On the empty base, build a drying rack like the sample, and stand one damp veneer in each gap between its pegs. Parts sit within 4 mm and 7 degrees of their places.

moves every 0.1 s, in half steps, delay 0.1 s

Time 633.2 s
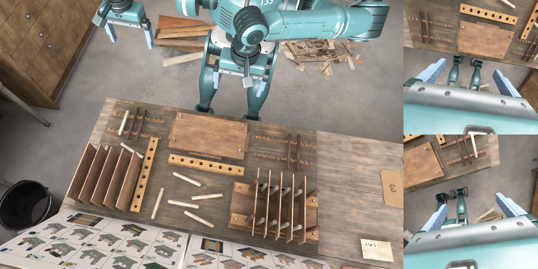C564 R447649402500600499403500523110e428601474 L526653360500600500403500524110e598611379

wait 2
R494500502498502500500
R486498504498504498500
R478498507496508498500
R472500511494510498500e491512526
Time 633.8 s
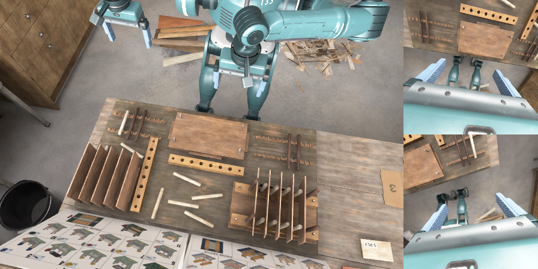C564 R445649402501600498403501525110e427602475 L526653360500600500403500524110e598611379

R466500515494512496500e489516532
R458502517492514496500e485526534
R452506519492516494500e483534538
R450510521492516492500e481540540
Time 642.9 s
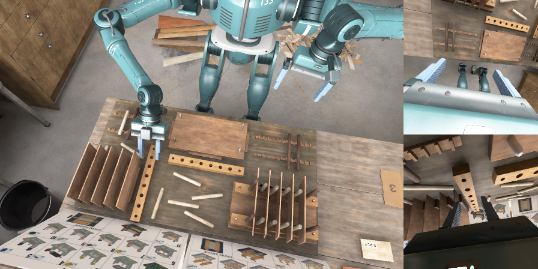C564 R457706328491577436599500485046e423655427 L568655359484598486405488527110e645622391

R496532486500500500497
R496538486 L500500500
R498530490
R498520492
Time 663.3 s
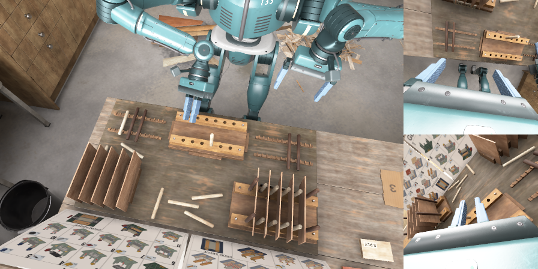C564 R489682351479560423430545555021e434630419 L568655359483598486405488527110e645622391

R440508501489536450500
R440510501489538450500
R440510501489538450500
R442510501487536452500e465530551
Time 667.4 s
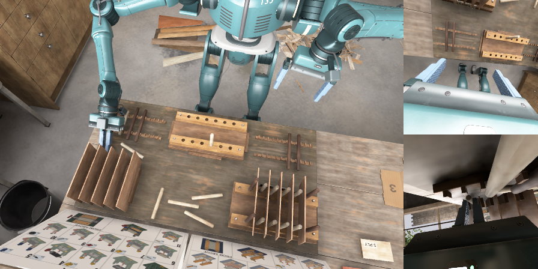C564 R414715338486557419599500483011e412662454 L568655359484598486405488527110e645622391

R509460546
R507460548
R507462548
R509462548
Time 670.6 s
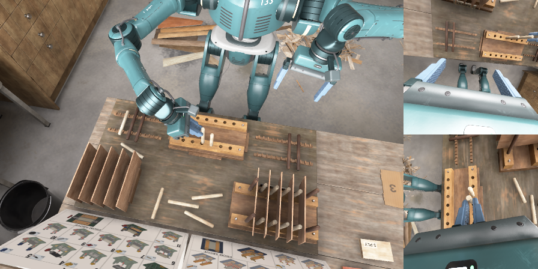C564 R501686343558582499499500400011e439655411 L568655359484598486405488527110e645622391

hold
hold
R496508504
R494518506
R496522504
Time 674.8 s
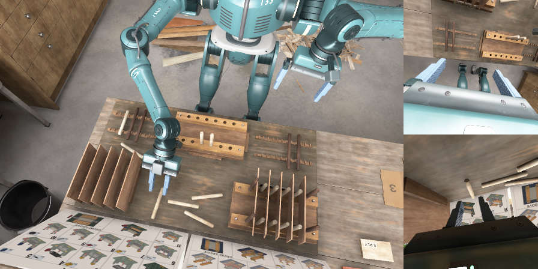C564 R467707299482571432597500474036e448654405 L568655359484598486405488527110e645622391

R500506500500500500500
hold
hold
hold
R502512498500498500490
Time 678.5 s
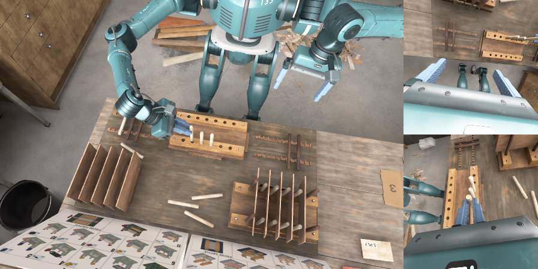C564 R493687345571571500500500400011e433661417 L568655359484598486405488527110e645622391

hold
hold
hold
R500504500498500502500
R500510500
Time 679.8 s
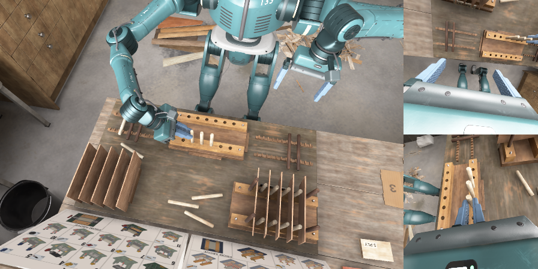C564 R493695345570571499499499400011e433664418 L568655359484598486405488527110e645622391

hold
hold
R500500500498500500510
hold
R500500500500500500500
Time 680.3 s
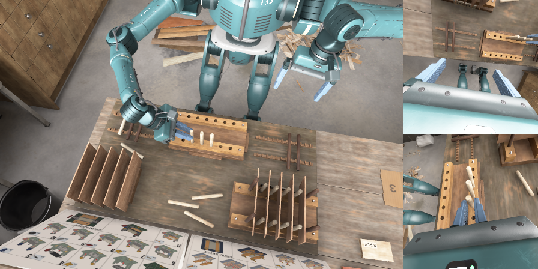C564 R493695345570571498499498400020e433665418 L568655359484598486405488527110e645622391

hold
R496490500
R488472500
R478452501
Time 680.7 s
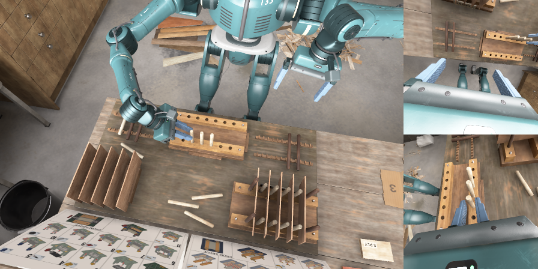C564 R492693345570571499499499400021e432664418 L568655359484598486405488527110e645622391

R472442503498500502500
R462446511492492510500
R447462525483482522500
R441482533475474531515
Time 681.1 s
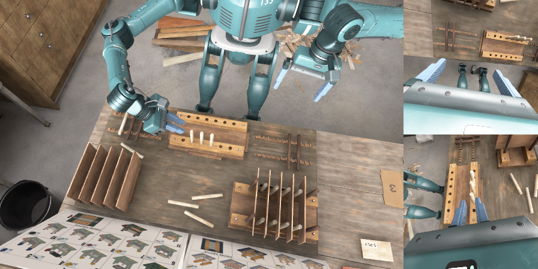C564 R485682347567575498503494400021e430659419 L568655359484598486405488527110e645622391

R441498537469468537500e469470533
R443508535469466541500
R445512535467466541500
R447514533467464541500
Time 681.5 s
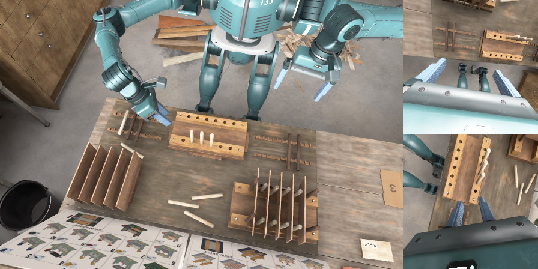C564 R472682354544589492530477407036e424653426 L568655359484598486405488527110e645622391

R447518533467464541500
R447520531469466541500
R447520531469466541500
R449520529467466541500
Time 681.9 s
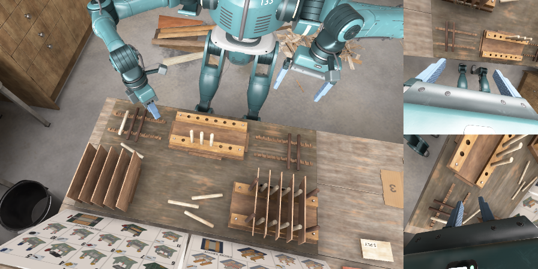C564 R461686361520595477560470426036e417652437 L568655359484598486405488527110e645622391

R451522527467466541500
R451524527467466541500
R453526525467466541500
R453528525467466541500
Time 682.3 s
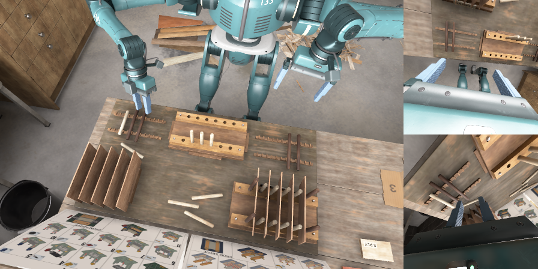C564 R450691366499590456584477452036e412653452 L568655359483598486405488527110e645622391

R454530521467466541500
R456538519471470537500
R458546517477476529500
R464550513484482520500
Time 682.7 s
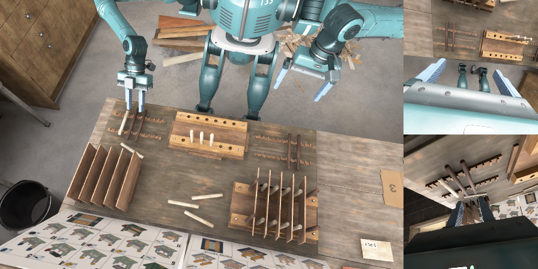C564 R441698370488575435597495476036e409655469 L568655359483598486405488527110e645622391

R476546503492492510500
R488532498
R496516498
R498504498500500500500
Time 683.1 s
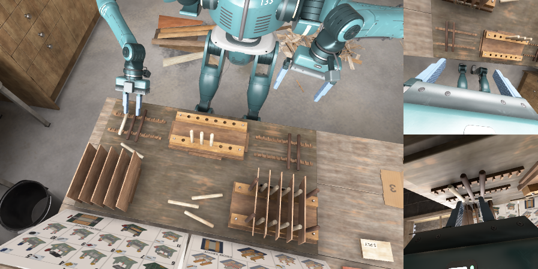C564 R436707371487571430598500482036e409656476 L568655359484598486405488527110e645622391

hold
R500500500
hold
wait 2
R500514488500500500484
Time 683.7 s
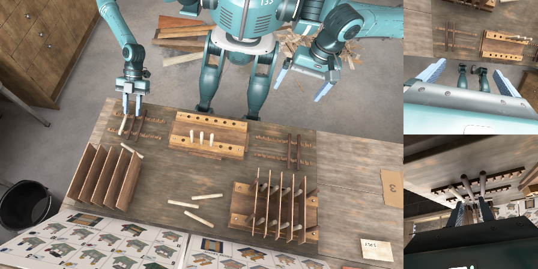C564 R436707371487571430598500482036e409656476 L568655359484598486405488527110e645622391

R499528478500498500500
R499534478
R498530486
R498522492
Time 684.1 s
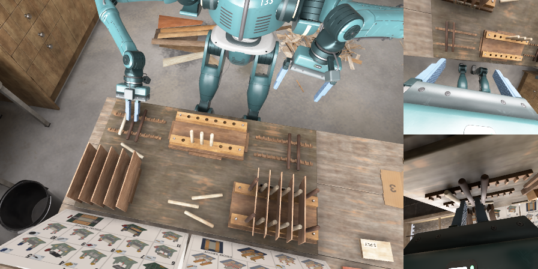C564 R436712367488571430599500483020e409658472 L568655359484598486405488527110e645622391

R498514496500500500480
R500508498
R500504498
hold
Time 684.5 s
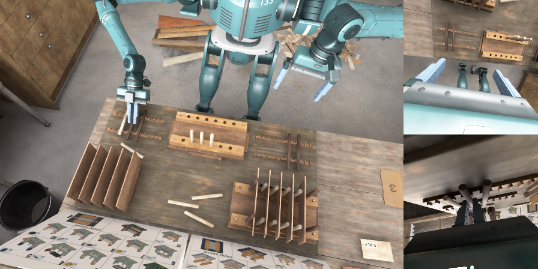C564 R436714366488570430599500483011e409659471 L568655359484598486405488527110e645622391

hold
R500484500
R500462498502500498500
R506442496504506494500
R514436494508512488500e498484484
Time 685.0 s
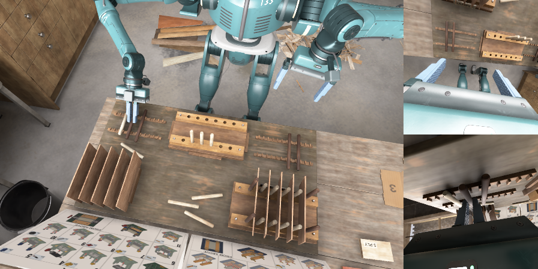C564 R436711366488571430599500483011e409658471 L568655359484598486405488527110e645622391

R524442491515522474500e501482462
R530454487523532463500
R538464487527538457500
R540468487529540457500
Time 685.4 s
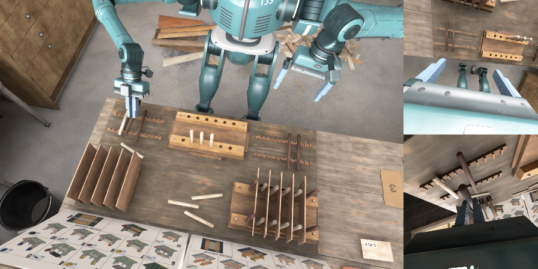C564 R440699364491580440593485467011e409655464 L568655359484598486405488527110e645622391

R542470485529540457500
R544470483527540455500
R546472483527538455500
R548474483527538455500
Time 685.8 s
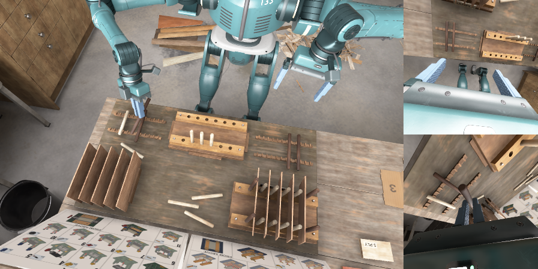C564 R449692362505591459571468437011e412654450 L568655359484598486405488527110e645622391

R548476481527540457500
R548476479527540457500
R548476479527538457500
R550478479527538455500
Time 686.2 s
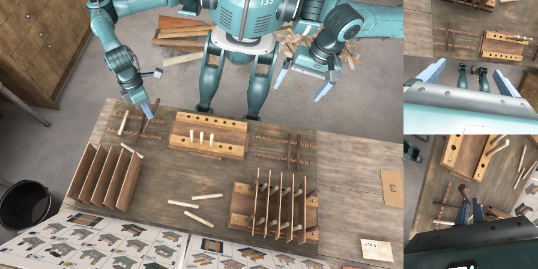C564 R460687358526593474538466414011e416653440 L568655359484598486405488527110e645622391

R553480477527540455500
R553482475527540457500
R553484475527540457500
R555488473525538457500
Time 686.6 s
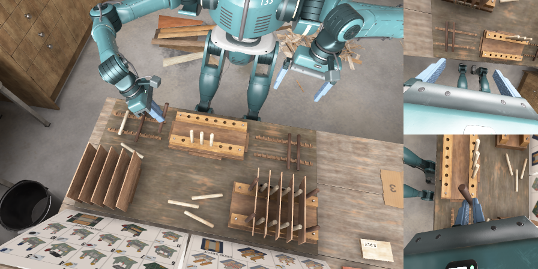C564 R471682353550585482501479402011e420655433 L568655359484598486405488527110e645622391

R559506469521530464500
R559524467517524472500
R539536479e510514486
R514538492502504496500e502512500
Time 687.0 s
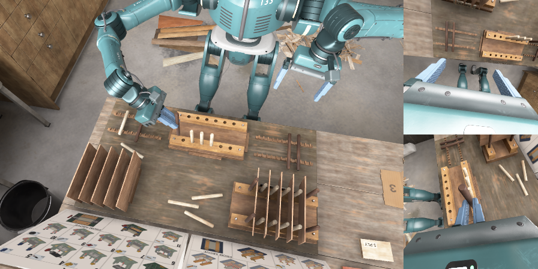C564 R483683347567572482475498403011e423659428 L568655359484598486405488527110e645622391

R502524500
R500512502
hold
R500502500500500500500
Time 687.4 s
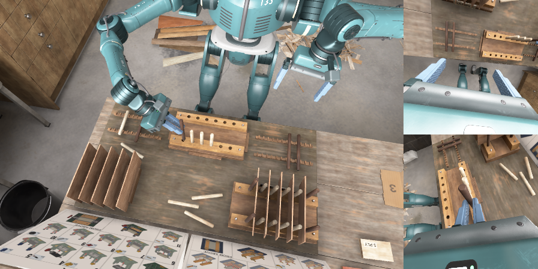C564 R485689346568571481474500404011e424661427 L568655359484598486405488527110e645622391

hold
hold
hold
R498506502498500500500
R496512502496500502500
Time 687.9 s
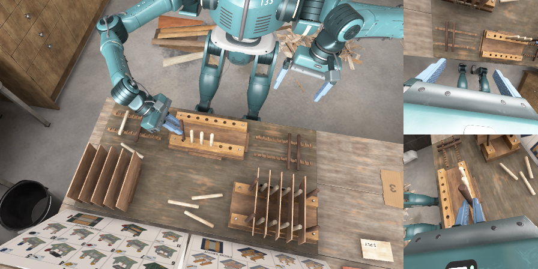C564 R486689346568571481474500404011e424661427 L568655359484598486405488527110e645622391

R496516502
R498516502
R500520500
R500522500
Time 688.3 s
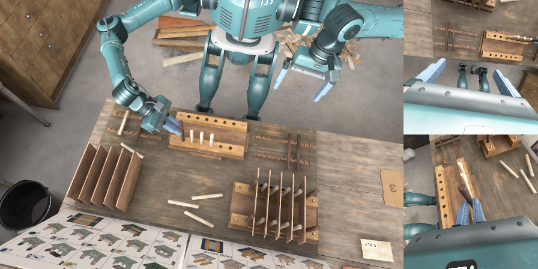C564 R485692347568571480474498404011e423662429 L568655359484598486405488527110e645622391

R500522500
R500520500
hold
hold
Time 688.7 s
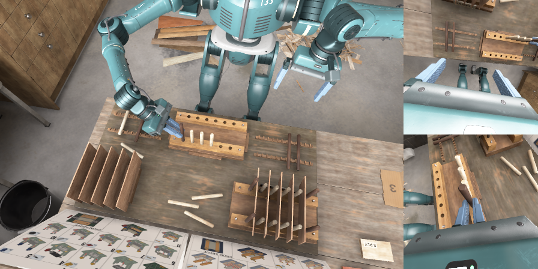C564 R485696346568571480474498404011e423664429 L568655359484598486405488527110e645622391

R500502500
hold
R500502500500500500510
hold
hold
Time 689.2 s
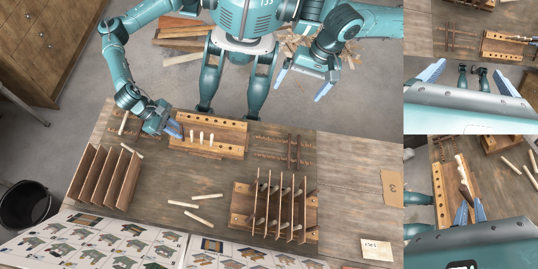C564 R485697346568571480474498404020e423664429 L568655359484598486405488527110e645622391

hold
R498496500
R492478502
R484458506
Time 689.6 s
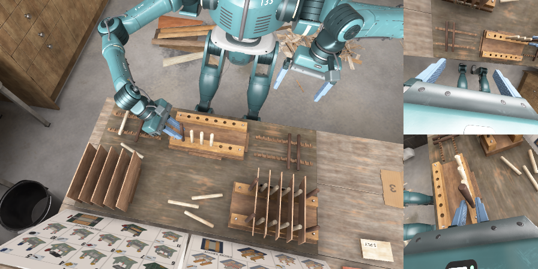C564 R485696347568571480474498404021e423664429 L568655359484598486405488527110e645622391

R476442507
R468438509498496504500
R456448517492486516500
R443466525483474530515
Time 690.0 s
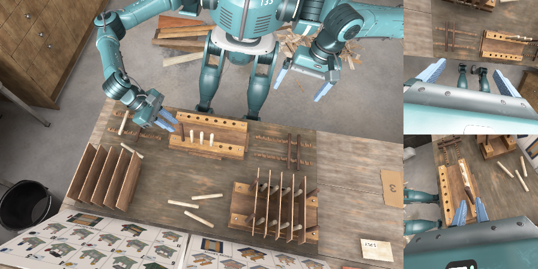C564 R479684348566572480476496403021e422660430 L568655359484598486405488527110e645622391

R437486529477466539500
R439500527473462543500
R441508525473460545500
R443512525473460547500
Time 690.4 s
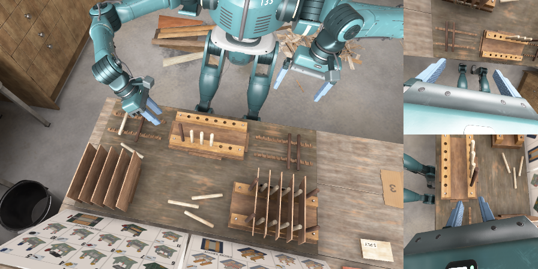C564 R466682354548586480505475403036e419654434 L568655359484598486405488527110e645622391

R443516525473460547500
R443516523471460545500
R444518521473460545500
R446520521473460547500
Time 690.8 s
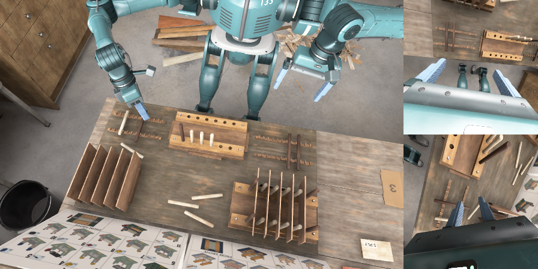C564 R453685359524593472542464417036e415653442 L568655359484598486405488527110e645622391

R448522521473460547500
R450522521473460545500
R450524519473460545500
R452526517471460545500
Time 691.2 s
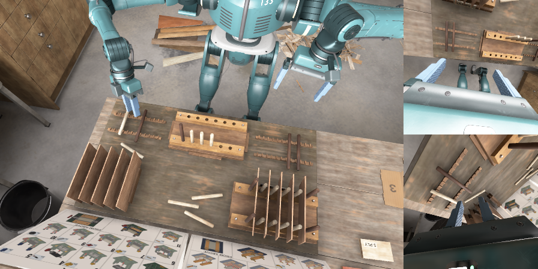C564 R442689363502590456575470442036e411653453 L568655359484598486405488527110e645622391

R454528517471460545500
R456532517473462545500
R456542517477466541500
R460550517481470534500
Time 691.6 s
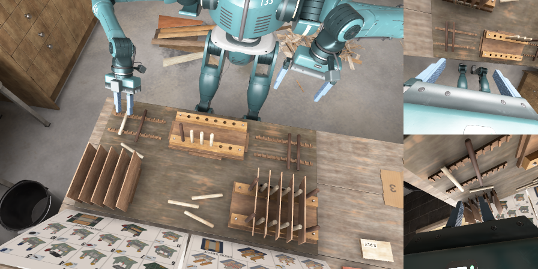C564 R432696366489577437595490471036e409655469 L568655359484598486405488527110e645622391

R472550513488482520500
R486542510
R494526504
hold
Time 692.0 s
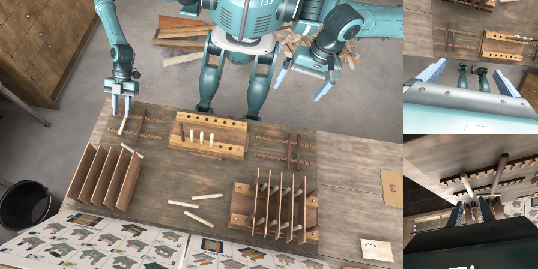C564 R427706368487571430598500482036e409656477 L568655359484598486405488527110e645622391

hold
R500500500500500500500
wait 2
R502516498500498500490
R502532494
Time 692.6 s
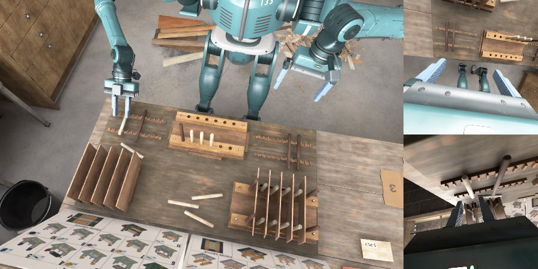C564 R427706368487570430598500482036e409656477 L568655359484598486405488527110e645622391

R502536494
R500530498
R500520500
R500514502500500500474
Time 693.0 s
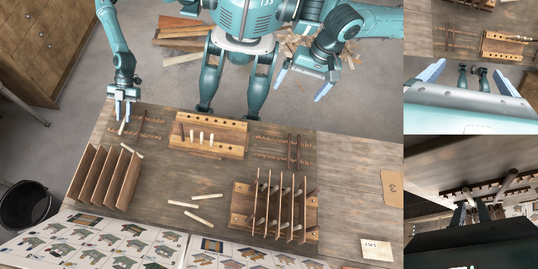C564 R427713367488570430599500483026e409657475 L568655359484598486405488527110e645622391

R500508500
R500504500
hold
hold
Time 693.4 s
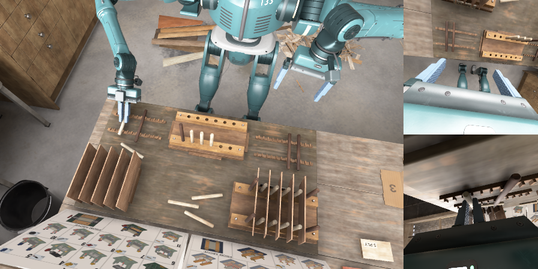C564 R427715367488570430599500483011e409658475 L568655359484598486405488527110e645622391

R500482500
R502460500502500498500
R514442498506504494500
R528440499510510488500
